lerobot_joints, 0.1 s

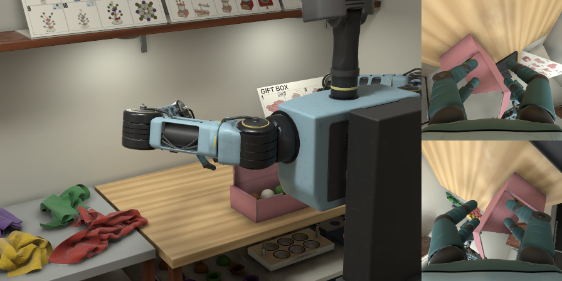R joints 86 64 -93 86 -52 63 -20, 537 -235 177, 12 67 -74, -83 -33 -44, 46, tips 19 -31 131, 19 31 131, -19 31 131, -19 -31 131. L joints 95 44 -104 92 -56 46 1, 540 60 177, 11 -66 -74, 83 -35 44, 46, tips 19 31 131, 19 -31 131, -19 -31 131, -19 31 131. Torso joints 737. Base. Camera -972 952 827, 82 -47 -32, -51 -86 -3
{"right_j1.pos": 86.2, "right_j2.pos": 63.9, "right_j3.pos": -92.8, "right_j4.pos": 85.9, "right_j5.pos": -51.8, "right_j6.pos": 63.5, "right_j7.pos": -19.9, "right_grip.pos": 41, "right_thumb_x.pos": 18.5, "right_thumb_y.pos": -31.1, "right_thumb_z.pos": 130.6, "right_index_x.pos": 18.6, "right_index_y.pos": 31.0, "right_index_z.pos": 130.7, "right_middle_x.pos": -18.6, "right_middle_y.pos": 30.9, "right_middle_z.pos": 131.4, "right_ring_x.pos": -18.6, "right_ring_y.pos": -30.9, "right_ring_z.pos": 131.1, "left_j1.pos": 94.7, "left_j2.pos": 43.8, "left_j3.pos": -104.0, "left_j4.pos": 91.6, "left_j5.pos": -56.2, "left_j6.pos": 46.1, "left_j7.pos": 0.9, "left_grip.pos": 41, "left_thumb_x.pos": 18.6, "left_thumb_y.pos": 31.0, "left_thumb_z.pos": 130.8, "left_index_x.pos": 18.6, "left_index_y.pos": -30.9, "left_index_z.pos": 130.8, "left_middle_x.pos": -18.6, "left_middle_y.pos": -30.9, "left_middle_z.pos": 130.9, "left_ring_x.pos": -18.6, "left_ring_y.pos": 30.7, "left_ring_z.pos": 131.0, "t1.pos": 737.5, "forward.pos": 0.0, "left.pos": 0.0, "turn_left.pos": 0.0}

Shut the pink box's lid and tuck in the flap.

{"right_j1.pos": 86.4, "right_j2.pos": 64.8, "right_j3.pos": -93.0, "right_j4.pos": 90.0, "right_j5.pos": -52.9, "right_j6.pos": 61.8, "right_j7.pos": -17.5, "right_grip.pos": 41, "right_thumb_x.pos": 18.5, "right_thumb_y.pos": -31.2, "right_thumb_z.pos": 130.6, "right_index_x.pos": 18.6, "right_index_y.pos": 31.2, "right_index_z.pos": 130.5, "right_middle_x.pos": -18.6, "right_middle_y.pos": 30.9, "right_middle_z.pos": 131.4, "right_ring_x.pos": -18.6, "right_ring_y.pos": -31.5, "right_ring_z.pos": 130.8, "left_j1.pos": 95.7, "left_j2.pos": 43.2, "left_j3.pos": -105.0, "left_j4.pos": 94.6, "left_j5.pos": -58.1, "left_j6.pos": 43.9, "left_j7.pos": 4.7, "left_grip.pos": 41, "left_thumb_x.pos": 18.6, "left_thumb_y.pos": 31.6, "left_thumb_z.pos": 131.3, "left_index_x.pos": 18.6, "left_index_y.pos": -31.3, "left_index_z.pos": 130.3, "left_middle_x.pos": -18.6, "left_middle_y.pos": -31.2, "left_middle_z.pos": 130.9, "left_ring_x.pos": -18.6, "left_ring_y.pos": 31.4, "left_ring_z.pos": 131.2, "t1.pos": 737.5, "forward.pos": 0.0, "left.pos": 0.0, "turn_left.pos": 0.0}
